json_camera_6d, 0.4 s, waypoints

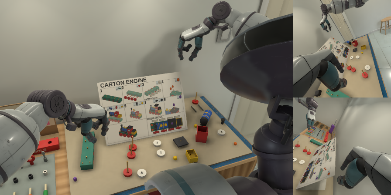R 195 -199 1135, -12 82 56, -99 -13 -2, 11, tips 21 36 153, 23 81 155, 9 54 93. L -177 138 856, 7 78 62, -64 51 -57, 12, tips 21 -35 153, 24 -80 155, 9 -55 93. Base. Camera 822, 2 -83 -56
{"right": {"position": [0.195, -0.199, 1.135], "rotation": [-0.055, 0.556, -0.829, -0.991, -0.129, -0.021], "gripper": 0.011, "thumb": [0.021, 0.036, 0.153], "index": [0.023, 0.081, 0.155], "middle": [0.009, 0.054, 0.093]}, "left": {"position": [-0.177, 0.138, 0.856], "rotation": [0.765, 0.358, -0.536, -0.640, 0.513, -0.571], "gripper": 0.012, "thumb": [0.021, -0.035, 0.153], "index": [0.024, -0.080, 0.155], "middle": [0.009, -0.055, 0.093]}, "base": [0.000, 0.000, 0.000]}

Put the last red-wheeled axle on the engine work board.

{"right": {"position": [0.283, -0.190, 1.278], "rotation": [-0.056, 0.561, -0.826, -0.991, -0.129, -0.020], "gripper": 0.011, "thumb": [0.021, 0.036, 0.153], "index": [0.023, 0.081, 0.155], "middle": [0.009, 0.054, 0.093]}, "left": {"position": [-0.178, 0.138, 0.856], "rotation": [0.765, 0.357, -0.536, -0.641, 0.513, -0.571], "gripper": 0.012, "thumb": [0.022, -0.035, 0.153], "index": [0.024, -0.080, 0.154], "middle": [0.009, -0.055, 0.093]}, "base": [0.000, 0.000, 0.000]}
